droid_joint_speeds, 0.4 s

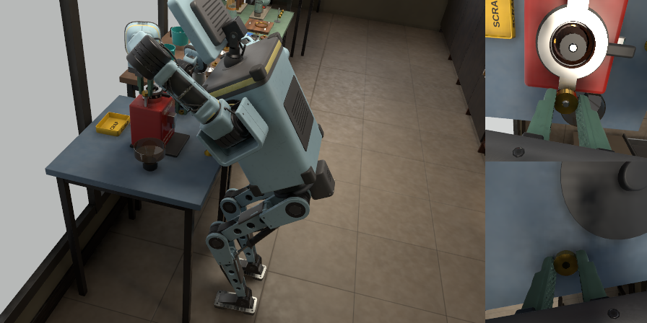R joints 128 58 -112 126 -98 74 -21, 414 -254 775, 1 1 -100, 100 0 1, 26. L joints 169 18 -117 102 133 -75 151, 444 56 1021, 0 1 -100, -99 11 0, 25. Torso joints 329. Base. Camera -181 1443 1837, 14 -79 -59, -97 -23 9

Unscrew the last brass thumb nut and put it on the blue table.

[0.15, 0.05, 0.08, 0.05, 0.18, 0.13, -0.04, 0.65, -0.81, 0.18, 0.98, 0.01, -0.66, -0.69, -1.73, 0.65, 0.006, 0.000, 0.000, 0.000]
